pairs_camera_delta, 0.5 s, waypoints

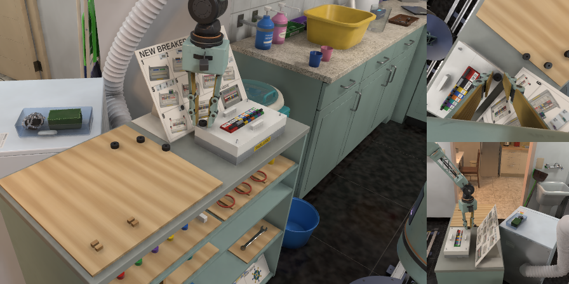R -32 -75 1164, -6 83 55, -98 -15 13, 33. Base. Camera 1511, 6 -83 -55

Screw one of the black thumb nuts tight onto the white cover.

position x=+0 y=+0 z=+0 rotation rx=+2.6 ry=-38.1 rz=-25.3 | base forward=+0 left=+0 turn_left=+0.0
